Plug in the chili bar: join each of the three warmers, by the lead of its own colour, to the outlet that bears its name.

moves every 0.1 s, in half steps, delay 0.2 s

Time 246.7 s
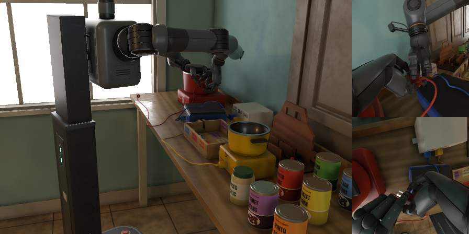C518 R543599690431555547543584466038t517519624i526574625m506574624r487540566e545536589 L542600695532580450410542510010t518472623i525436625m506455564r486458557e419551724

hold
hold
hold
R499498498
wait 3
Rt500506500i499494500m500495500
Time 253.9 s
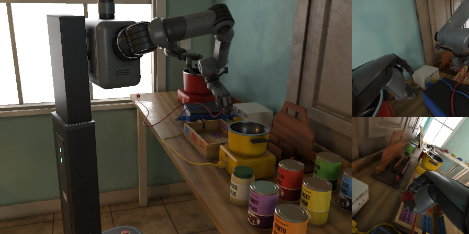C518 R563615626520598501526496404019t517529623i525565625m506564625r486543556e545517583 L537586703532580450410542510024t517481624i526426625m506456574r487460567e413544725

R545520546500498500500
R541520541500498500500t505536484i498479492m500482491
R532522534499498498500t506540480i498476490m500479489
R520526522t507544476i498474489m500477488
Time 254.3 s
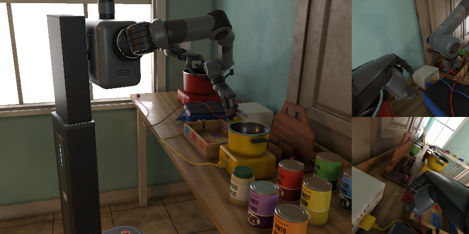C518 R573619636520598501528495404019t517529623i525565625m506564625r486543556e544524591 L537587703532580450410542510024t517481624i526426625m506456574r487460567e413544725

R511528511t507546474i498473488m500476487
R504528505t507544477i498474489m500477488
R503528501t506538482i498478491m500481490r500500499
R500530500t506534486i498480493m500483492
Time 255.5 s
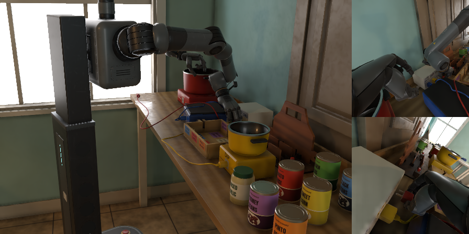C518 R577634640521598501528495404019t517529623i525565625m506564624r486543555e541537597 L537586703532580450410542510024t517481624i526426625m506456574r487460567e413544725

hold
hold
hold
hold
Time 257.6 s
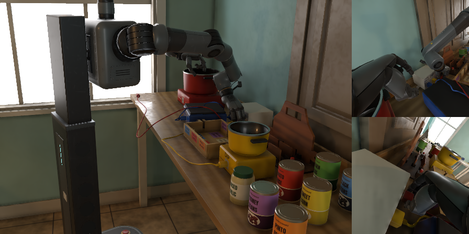C518 R582634641518598500524496403019t516530623i525565625m506565624r486543556e540540599 L537586703532580450410542510024t517481624i526426625m506456574r487460567e413544725

R522500510500514500500t510545475m500475487
R521502509500512500500t510545474i498474489m500475487
hold
hold
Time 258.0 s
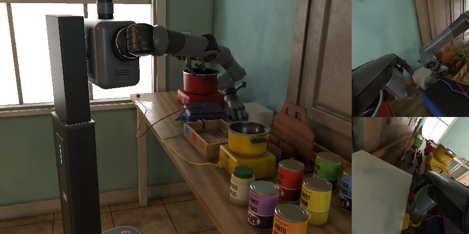C518 R583634641516599497513495401018t512531622i525565625m506567625r486543556e537546602 L536586702532580450410542510024t517481624i526426625m506456574r487460567e413544725

hold
R516500508501504502500
R517498510500506506500
R518498506500496506500
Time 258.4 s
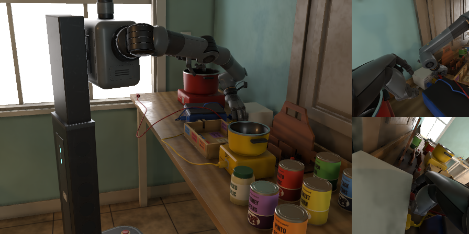C518 R583634641515599496511494401018t511531622i525565625m506567625r486543556e536547603 L536586702532580450410542510024t517481624i526426625m506456574r487460567e413544725

R519498503501482502500
R518500501502478495500
R515502500504484488500
R516506502504496488500
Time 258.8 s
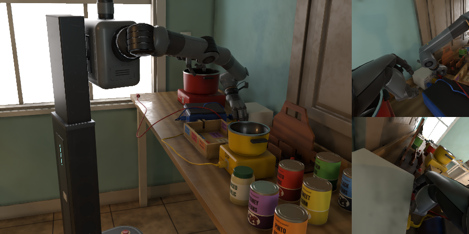C518 R583634641513599497519495402018t512531622i525565625m506567625r486543556e537545601 L536586703532580450410542510024t517481624i526426625m506456574r487460567e413544725

R516508506504506488500
R515508509503516492500
R512504512501522497500
R512502514502522504500
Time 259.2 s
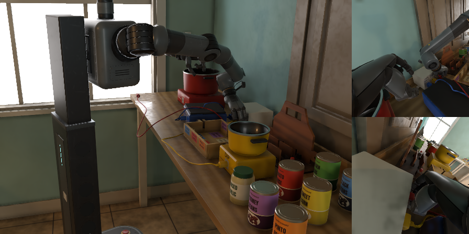C518 R584634642520598497511495401018t512532622i525565625m506567625r486543556e537545602 L537586703532580450410542510024t517481624i526426625m506456574r487460567e413544725

R512498512501514508500
R513496510500502511500
R511496506500490511500
R510496504502482504500 L502502504
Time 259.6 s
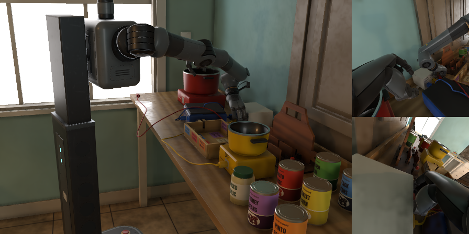C518 R584634642513599495504494400018t510532622i525565625m506568625r486543556e533551605 L537586702532580450410542510024t517481624i526426625m506456574r487460567e413544725

R510498502502480495500 L502502504
R507500501503480492500
R504500500503482492500
R501500497502482495500
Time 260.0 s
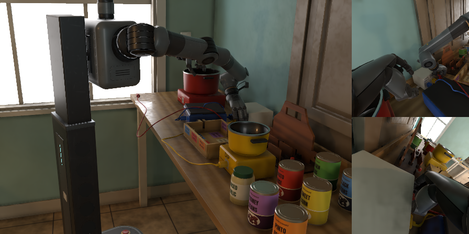C518 R584634642515599497515495401018t512532622i525566625m506568625r486543556e537546602 L537586703532580450410542510024t517481624i526426625m506456574r487460567e413544725

R498500496502482495500
R497500497502486495500t508544474
R497500499501492497500
Rm500476488
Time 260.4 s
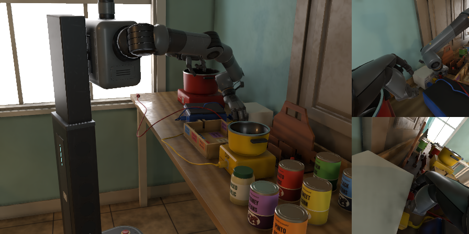C518 R583634641520598501526495404018t515531622i525566625m506566625r486543556e540540599 L537587703532580450410542509024t517481624i526426625m506456574r487460567e413544725

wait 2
Rt502525491i499486496m500487495
Rt500501500i500499500m500499500
Rt500499500i500501500m500501500
Rt500499500i500502500m500502500
Rt500499499
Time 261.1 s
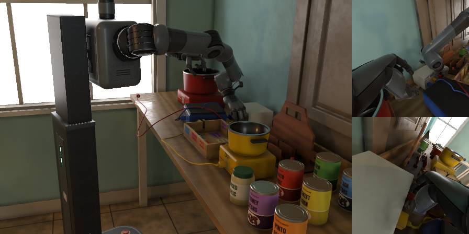C518 R583634641520598501527495404022t515528623i525567625m506567625r486543556e540540598 L537586703532580450410542510024t517481624i526426625m506456574r487460567e413544725

Rt500498500i500502500m500502500
Rt500493500i500505500m500505500r500499504
Rt501494500i500504499r500497506
Rt501497500i500501499m500501499r500497507
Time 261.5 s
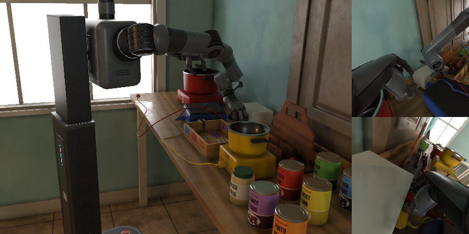C518 R583634641520598501527495404026t515527623i526569625m506569625r486543556e540540598 L537587703532580450410542510024t517481624i526426625m506456574r487460567e413544725

Rt502498501r500499505
R498496501m500498500r500500504 L500500500
R496492500t501498501i500499500m500499500
R490484498r500500502
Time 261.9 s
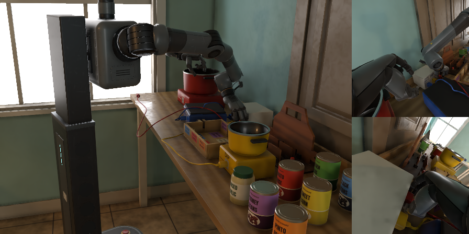C518 R583634641520598501527495404031t516524623i526572624m506572624r487540564e540540598 L537586703532580450410542510024t517481624i526426625m506456574r487460567e413544725

R484472494
R479460491t500501500
R475456491
R475460491
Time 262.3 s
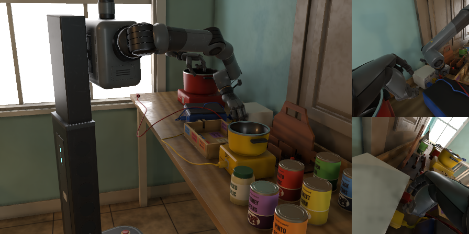C518 R581629640520598501527495404032t517522624i526571624m506571624r487540566e542534596 L537587703532580450410542510024t517481624i526426625m506456574r487460567e413544725

R480470493
R488484496
R495494498
hold
